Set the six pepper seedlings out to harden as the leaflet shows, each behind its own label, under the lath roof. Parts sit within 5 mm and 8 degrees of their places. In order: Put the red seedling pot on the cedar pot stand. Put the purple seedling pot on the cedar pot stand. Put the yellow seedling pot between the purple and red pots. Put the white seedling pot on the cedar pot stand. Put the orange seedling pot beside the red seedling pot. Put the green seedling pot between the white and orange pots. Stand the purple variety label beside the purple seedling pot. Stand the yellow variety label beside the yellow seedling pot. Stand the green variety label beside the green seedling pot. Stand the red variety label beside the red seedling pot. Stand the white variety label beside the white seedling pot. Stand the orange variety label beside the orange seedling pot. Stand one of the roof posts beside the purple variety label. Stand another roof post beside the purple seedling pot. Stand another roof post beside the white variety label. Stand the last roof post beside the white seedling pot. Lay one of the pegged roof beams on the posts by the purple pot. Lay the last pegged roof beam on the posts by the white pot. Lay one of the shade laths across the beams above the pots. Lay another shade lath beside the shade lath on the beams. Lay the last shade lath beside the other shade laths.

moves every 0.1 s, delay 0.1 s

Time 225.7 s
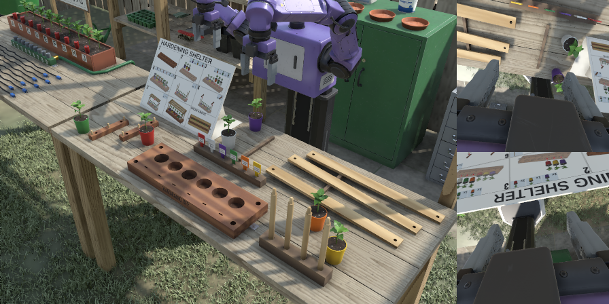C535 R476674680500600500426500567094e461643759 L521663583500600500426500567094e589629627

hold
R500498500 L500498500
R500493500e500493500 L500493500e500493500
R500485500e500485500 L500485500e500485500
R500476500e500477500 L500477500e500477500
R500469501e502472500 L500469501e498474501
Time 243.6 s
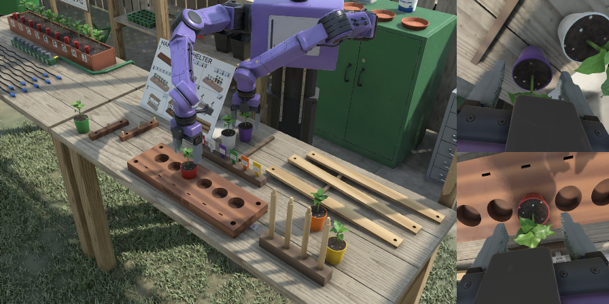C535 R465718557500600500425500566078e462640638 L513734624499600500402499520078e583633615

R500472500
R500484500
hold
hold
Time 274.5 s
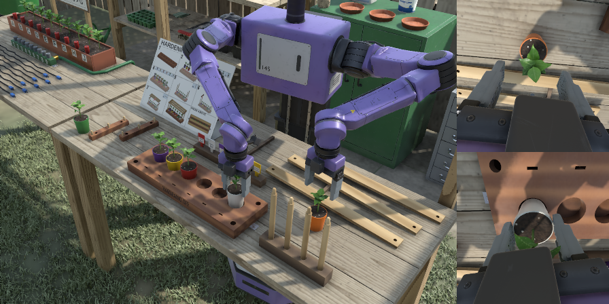C535 R503727522500600500415500552056e475642596 L564712506500600500432500573079e638634538

R500513500
hold
R500503500
hold
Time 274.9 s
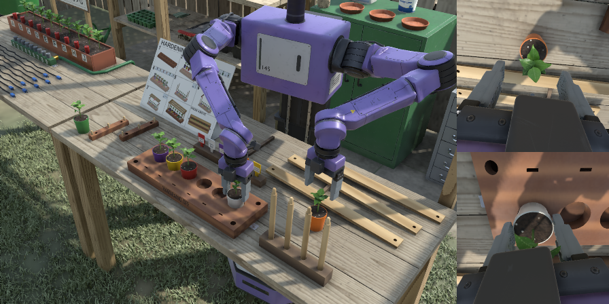C535 R503732522500600500415500552056e476646595 L563712506500600500432500573079e638634538

hold
R500501500500500500522 L499509500
L499520499
L499534499
R500498500 L499542499e492513492
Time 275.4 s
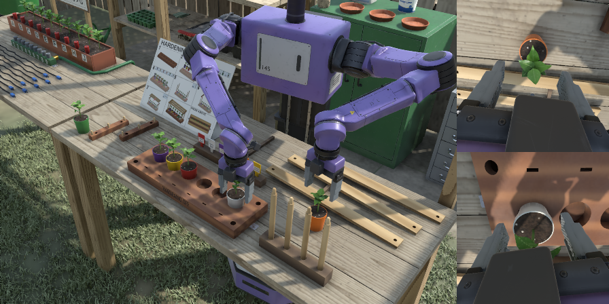C535 R503732522500600500415500552078e476646595 L563715506500600500432500573079e637635537

R500491500 L500544500
R500481500 L500539501
R500468500 L500530501
R500458501 L500522501
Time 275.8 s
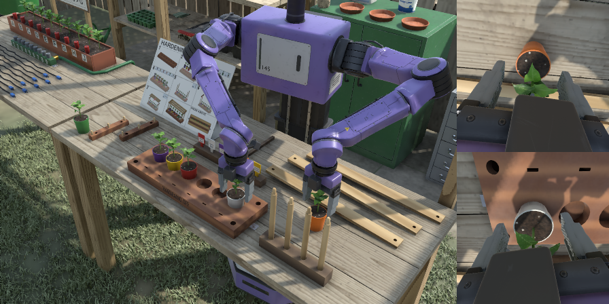C535 R503730522500600500415500552078e475644596 L563728505500600500432500573079e634639534

R500453501e496477506 L500513501
R500455501 L500508500
R500463500
R500473500
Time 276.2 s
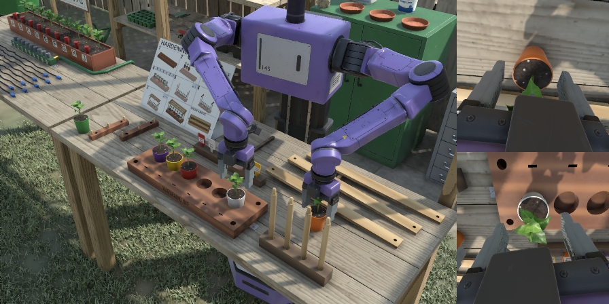C535 R503716522500600500415500552078e474637597 L563734506500600500432500573079e632640533

R500484500 L500500500
hold
hold
L500499500500500500476
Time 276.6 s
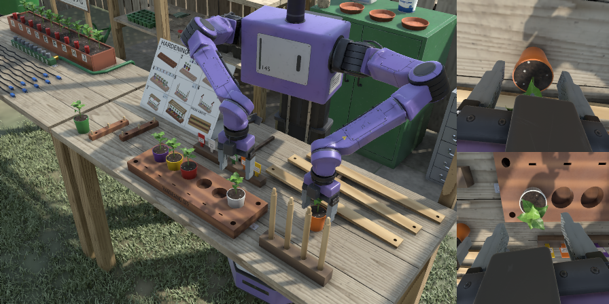C535 R503708522500600500415500552078e474633598 L563735505500600500432500573079e632640533

hold
hold
L500500500
hold
hold
